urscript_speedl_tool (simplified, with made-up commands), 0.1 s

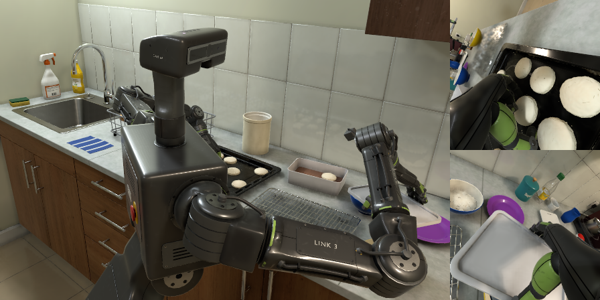R 436 501 833, 1 100 0, 95 -1 32, 96, tips 16 -26 115, 21 120 115, 4 120 117, -12 120 114, -28 112 97. L -43 668 1337, 19 98 9, -40 0 92, 38, tips 15 -10 114, 15 -83 114, 6 -43 74, -10 -41 66, -22 -39 59. Base. Camera 1575, 1 40 92, 100 -3 0

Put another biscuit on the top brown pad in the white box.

right: speedl(in_tool([0.000, 0.000, 0.000, 0.00, 0.00, 0.00]), a=5)
right: rq_move(0)
right: set_thumb([0.000, 0.000, 0.000])
right: set_index([0.000, 0.000, 0.000])
right: set_middle([0.000, 0.000, 0.000])
right: set_ring([0.000, 0.000, 0.000])
right: set_little([0.000, 0.000, 0.000])
left: speedl(in_tool([0.005, -0.003, 0.016, 0.03, 0.00, 0.00]), a=5)
left: rq_move(154)
left: set_thumb([0.000, 0.000, 0.000])
left: set_index([0.000, 0.000, 0.000])
left: set_middle([0.000, 0.000, 0.000])
left: set_ring([0.000, 0.000, 0.000])
left: set_little([0.000, 0.000, 0.000])
set_base([0.000, 0.000, 0.00])
